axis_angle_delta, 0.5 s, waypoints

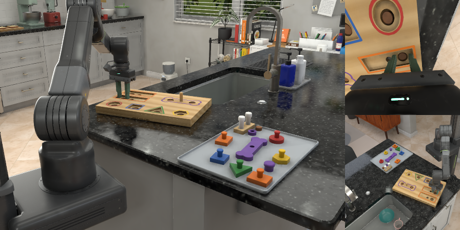R 513 487 41, 0 0 -100, -38 92 0, 33. Base. Camera -248 -881 531, 56 75 -35, 80 -60 -1

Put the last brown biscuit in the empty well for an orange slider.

position: 0.1 -0.2 1.5; gripper: 3.0
base: 0.0 0.0 0.0
